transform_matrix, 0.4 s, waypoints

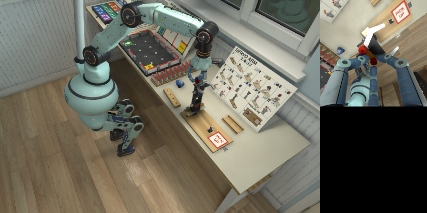R 339 -467 1026, 0 0 -100, -90 -44 0, 25, tips 0 -21 147, 18 10 147, -18 10 147. Base. Camera -188 -1098 1734, 30 59 -75, 90 -44 2
matrix: 0.440 -0.898 -0.002 0.339 -0.898 -0.440 0.003 -0.467 -0.003 0.000 -1.000 1.026; gripper: 0.025; thumb: 0.000 -0.021 0.147; index: 0.018 0.010 0.147; middle: -0.018 0.010 0.147
base: 0.000 0.000 0.000

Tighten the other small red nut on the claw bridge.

matrix: 0.442 -0.897 -0.001 0.339 -0.897 -0.442 0.003 -0.467 -0.003 0.000 -1.000 1.026; gripper: 0.010; thumb: 0.000 -0.012 0.147; index: 0.009 0.005 0.147; middle: -0.011 0.006 0.147
